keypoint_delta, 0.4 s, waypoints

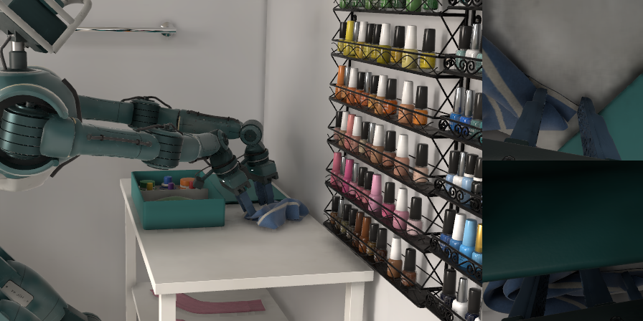R 32 543 1973, 45 88 17, -36 0 93, 30. L 84 558 2103, 23 97 9, -51 4 86, 34. Base. Camera 1273, 0 20 98, 100 -2 0

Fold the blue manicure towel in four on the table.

R500506497500498509508498491 L503505497505500490493501510
